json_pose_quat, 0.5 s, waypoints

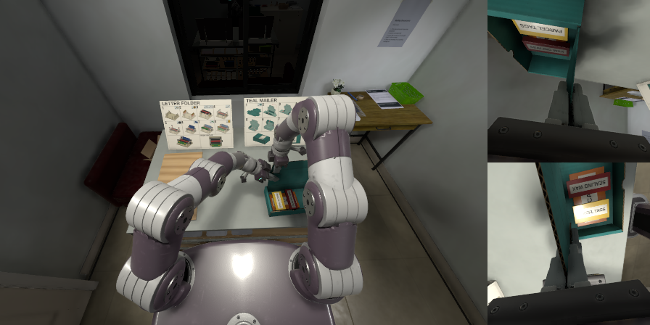R 472 -167 208, -1 -1 -100, -100 -8 1, 6. L 469 -172 142, 0 -77 -64, 100 0 -1, 9. Base. Camera 17 -3 865, 61 -2 -80, -4 -100 0
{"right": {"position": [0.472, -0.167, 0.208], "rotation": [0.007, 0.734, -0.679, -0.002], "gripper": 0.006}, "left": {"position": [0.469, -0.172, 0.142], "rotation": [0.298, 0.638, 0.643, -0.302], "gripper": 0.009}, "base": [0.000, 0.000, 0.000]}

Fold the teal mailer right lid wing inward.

{"right": {"position": [0.473, -0.175, 0.204], "rotation": [0.008, 0.733, -0.680, -0.002], "gripper": 0.040}, "left": {"position": [0.470, -0.172, 0.142], "rotation": [0.300, 0.637, 0.644, -0.301], "gripper": 0.000}}
